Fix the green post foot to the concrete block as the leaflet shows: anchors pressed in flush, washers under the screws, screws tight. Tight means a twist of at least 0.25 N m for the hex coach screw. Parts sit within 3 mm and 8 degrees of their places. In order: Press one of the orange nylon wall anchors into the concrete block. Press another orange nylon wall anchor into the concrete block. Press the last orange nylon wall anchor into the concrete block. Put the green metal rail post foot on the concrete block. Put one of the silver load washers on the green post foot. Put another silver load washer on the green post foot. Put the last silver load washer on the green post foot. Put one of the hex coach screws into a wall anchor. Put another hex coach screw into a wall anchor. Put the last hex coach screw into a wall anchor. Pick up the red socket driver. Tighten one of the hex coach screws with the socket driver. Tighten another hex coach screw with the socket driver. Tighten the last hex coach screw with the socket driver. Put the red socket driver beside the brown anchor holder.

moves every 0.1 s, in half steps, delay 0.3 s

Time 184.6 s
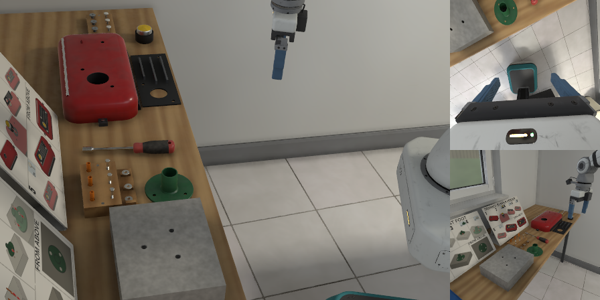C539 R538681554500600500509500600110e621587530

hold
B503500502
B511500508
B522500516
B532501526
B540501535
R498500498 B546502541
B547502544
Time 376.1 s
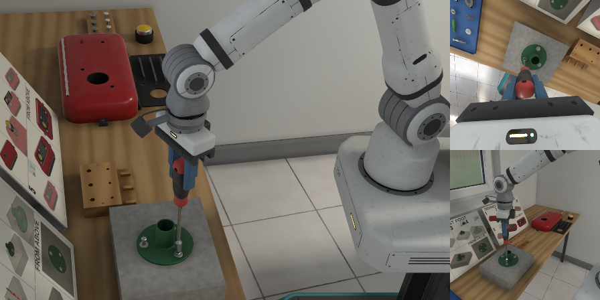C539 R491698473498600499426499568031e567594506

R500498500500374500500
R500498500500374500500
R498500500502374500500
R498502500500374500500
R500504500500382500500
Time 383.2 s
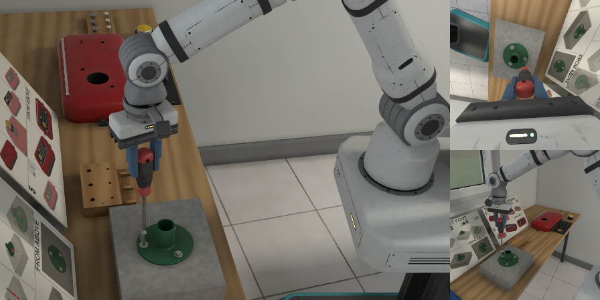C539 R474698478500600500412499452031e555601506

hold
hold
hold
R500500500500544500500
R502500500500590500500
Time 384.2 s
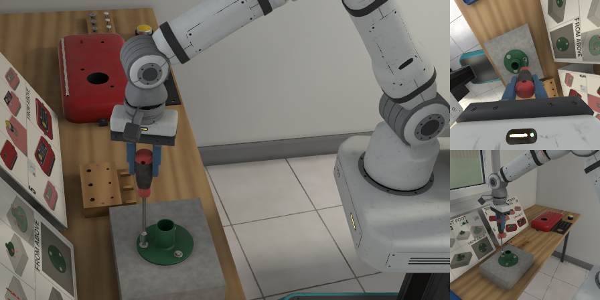C539 R474699478499600499401499513031e555601506

R500500500500624502500
R500500500500624500500
R500500500500626500500
R500500502500626502500
R502500502500624502500
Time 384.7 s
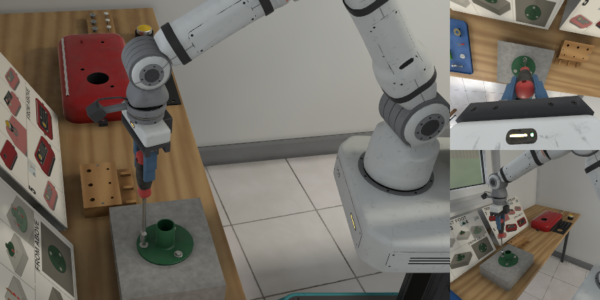C539 R474699478498600500461499592031e556601506

R500500500500624502500
R500500500500624500500
R500500500500624500500
R500500500500624502500
R500500500500626502500
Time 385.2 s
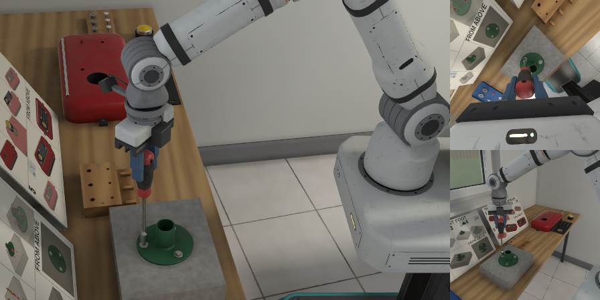C539 R474699478498600501559500580031e555601505

R500500502500626500500
R500500502500624500500
R500500502500624500500
R500500500500624500500
R500500500500618500500
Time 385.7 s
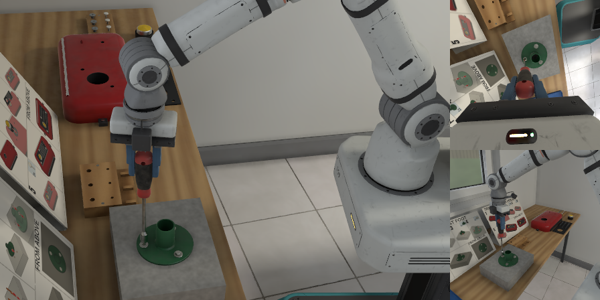C539 R474699478499600501599501490031e555601505

R502500500500578500500
R502500500500536500500
hold
hold
R500498500500490500500
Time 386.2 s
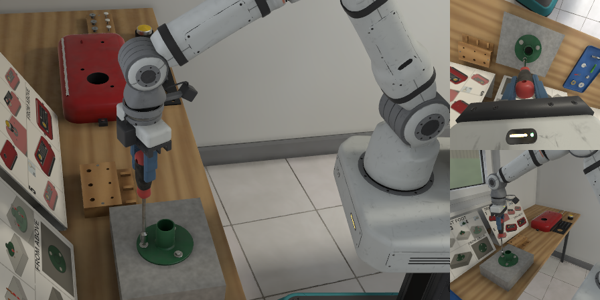C539 R474699478500600501559501419031e554602505

R500496500500476500500
R500486500500478500500
R500478500500482500500
R502480500500450502500
R502490500500406500500
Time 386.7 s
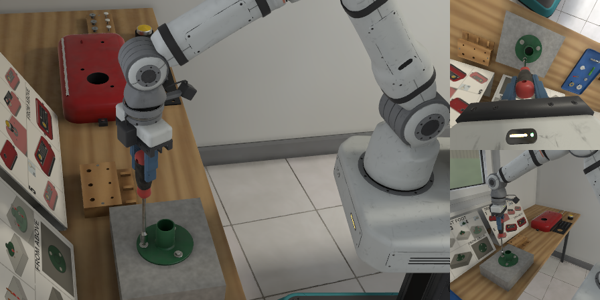C539 R474699478500600501566501425031e555601505

R500498500502380500500
R500500500502374500500
R500500500500374500500
R502498500500374500500
R500498500500374500500
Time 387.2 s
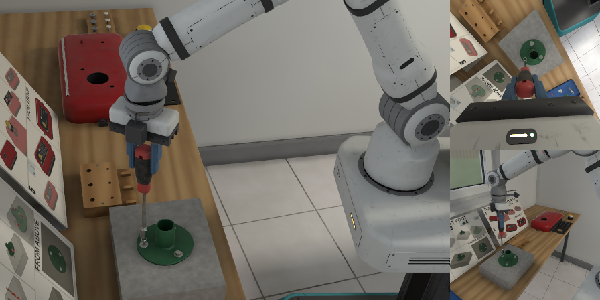C539 R474696478499600501598501481031e556601506

R502498500500374500500
R502498500502376500500
R502500500502376500500
R500500500502374500500
R500498500500374500500
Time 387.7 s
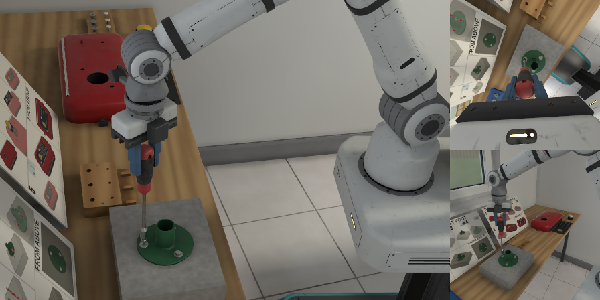C539 R474696478498600500570501572031e556600506

R500498502500374500500
R500498502502374500500
R500500500502374500500
R500500500502374500500
R500498500500374500500
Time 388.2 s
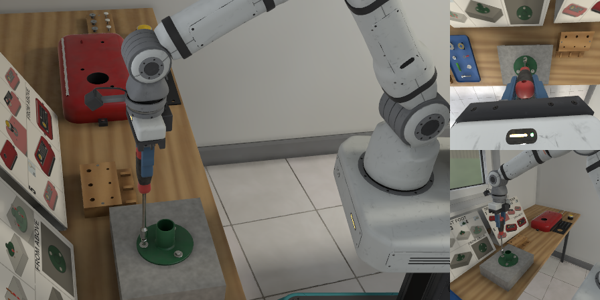C539 R474696478498600499458500591031e556600506

R500498500500374500500
R500498500502374500500
R500500500502374500500
R500498500500374500500
R500500500500374500500
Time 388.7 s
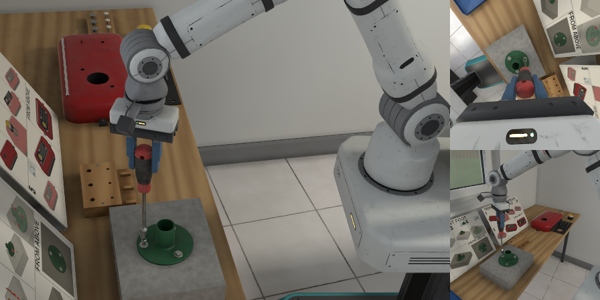C539 R474696478499600499401499515031e556600506

R500500500500374500500
R500504500500382500500
R500512500500422500500
R500520500500470502500
R500514500500506502500
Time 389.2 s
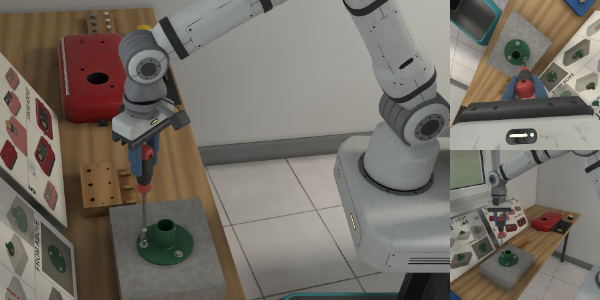C539 R474696478500600500450500413031e556601506

R500506500500528500500
R500500500500564500500
R500500500500600502500
R502498500500624502500
R502498500500634502500
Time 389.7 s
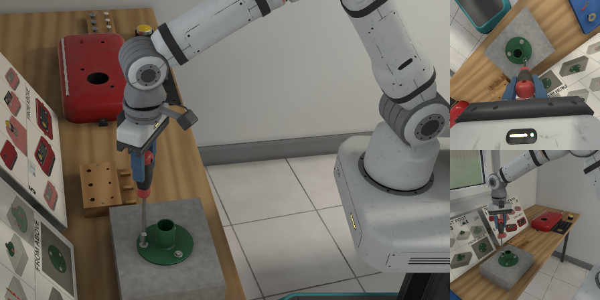C539 R474699478500600500460500408031e554601505

R500498500498636502500
R500498500498634502500
R500498500498632502500
R502498500500632502500
R500498500500634502500
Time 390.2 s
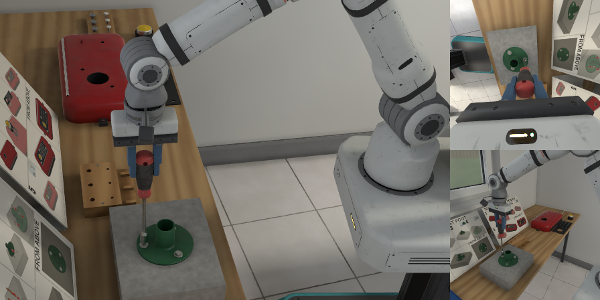C539 R474699478499600500401499489031e555601506

R500498500498634502500
R500498500498632502500
R500498500498632502500
R500498500498632502500
R500498500498632502500
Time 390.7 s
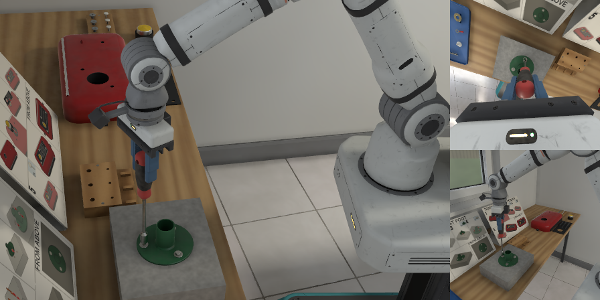C539 R474699478498600500437499577031e555601505

R500498500498632502500
R500498500498632502500
R500498500498632502500
R500498500500632502500
R500498500500634502500
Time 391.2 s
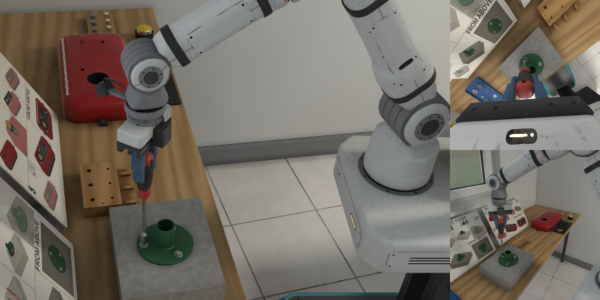C539 R474699478498600501550500587031e555601505

R500498500498634502500
R500498500498632502500
R500498500500632502500
R500498500500632502500
R500498500498624502500
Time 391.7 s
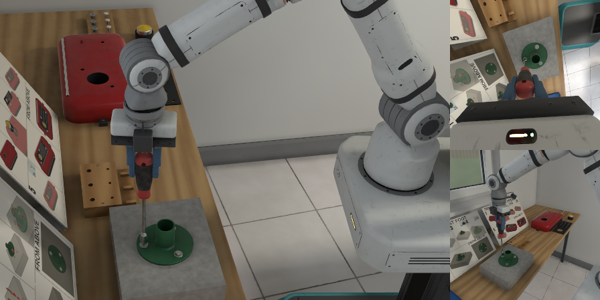C539 R474700478499600501600501494031e555601505

R500498500500584502500
R500498500500538502500
hold
hold
hold
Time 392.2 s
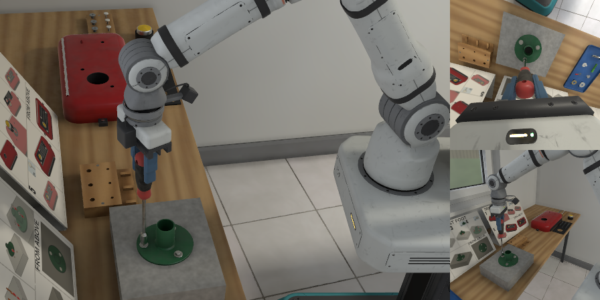C539 R474700478500600501558501418031e554602505

R500498500500492502500
R500496500500480502500
R500486500500480502500
R500476500500482502500
R500480500500452502500
R502492500502410500500
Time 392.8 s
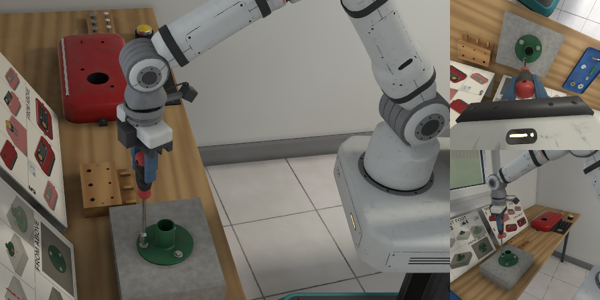C539 R474699478499600501564501423031e555601505

R500500500502382498500
R500500500502378498500
R502498500500378500500
R502498500500378500500
R502498500500378500500
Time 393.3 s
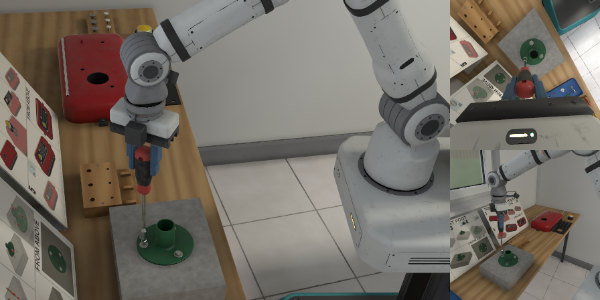C539 R474696477499600501597501477031e556601505

R500500500502380498500
R500500500502380500500
R500498500500378500500
R502498502500378500500
R502498502502380500500
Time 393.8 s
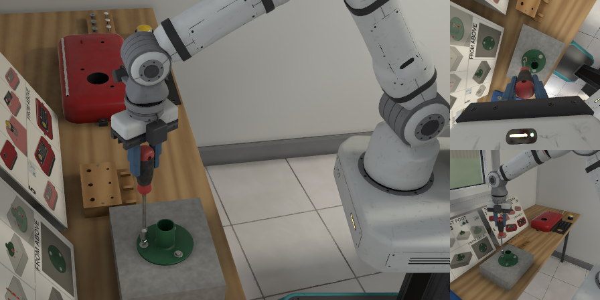C539 R474696478499600501568500574031e556600506

R500500500502380500500
R500498498502378500500
R500498500500378500500
R500498502500380500500
R500498502500380500500
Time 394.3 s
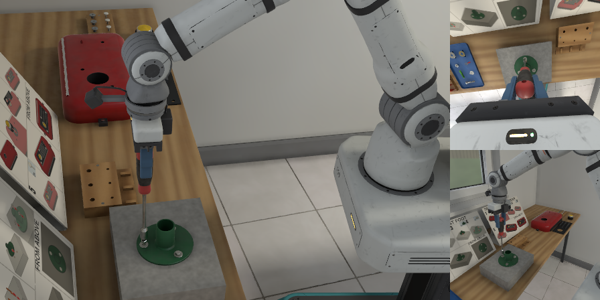C539 R474696478498600500469499595031e556600506

R500500500502378500500
R500502500502378500500
R500504500502386500500
R500512500500426500500
R500518500
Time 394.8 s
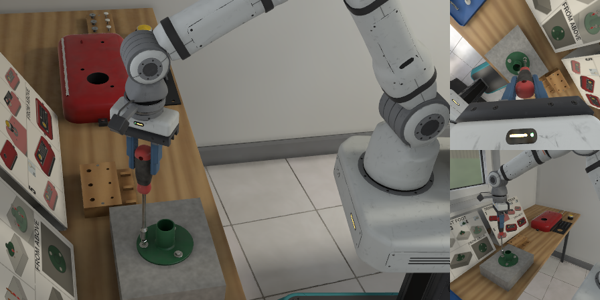C539 R474696478499600499405499530031e556600506

R500514500500506500500
R500506500500528500500
R502500500500564500500
R502500500500598502500
R502498500500620500500
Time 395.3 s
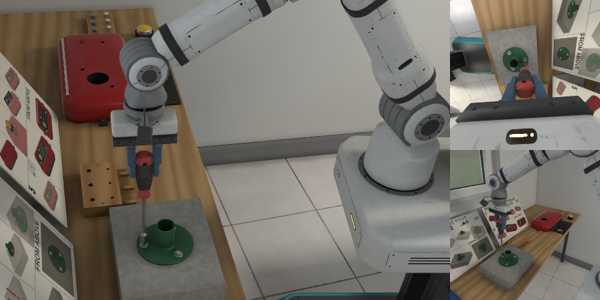C539 R474700478499600499402499482031e555601506

R500498500500626500500
R500498500500626500500
R502498500500628500500
R502498500500628502500
R502498500500628502500
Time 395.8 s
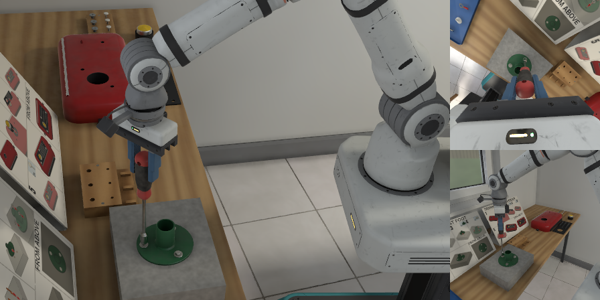C539 R474700478499600500422499562031e555601505

R502498500498628500500
R500498500498628500500
R500498500498626500500
R500498500500626500500
R502498500500628500500
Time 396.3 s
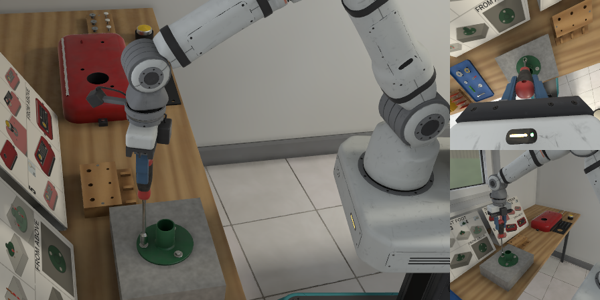C539 R474700478498600500506500600031e555601505

R502498500500628502500
R502498500500628502500
R500498500498628500500
R500498500498628500500
R500498500498626500500
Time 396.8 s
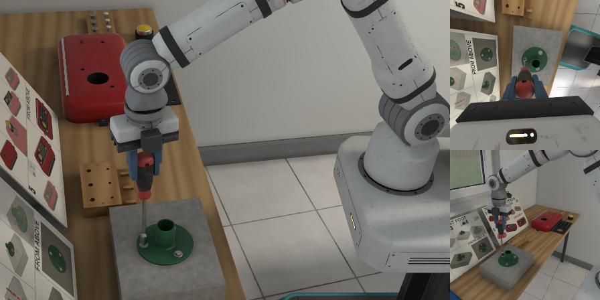C539 R474700478499600501594501534031e555601505

R500498500500626502500
R500498500500620502500
R500498500500582502500
hold
hold
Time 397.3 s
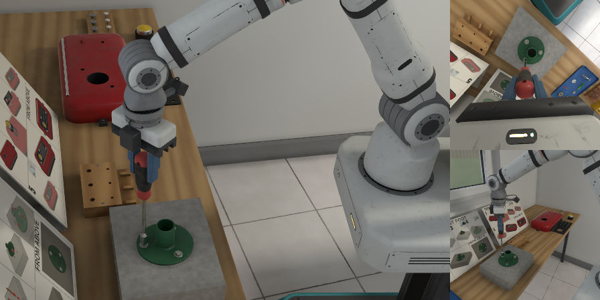C539 R474700478500600501576501435031e554602505

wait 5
R500496500500490500500
R500494500500476500500
R502484500500478500500
R502476500500482502500
R502480500500450500500
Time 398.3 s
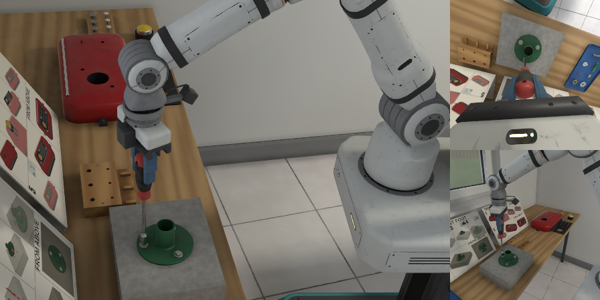C539 R474700478500600501560501420031e554602505

R500492500500406500500
R500500500500380500500
R500500500500376500500
R502498500502374500500
R502500500502374500500
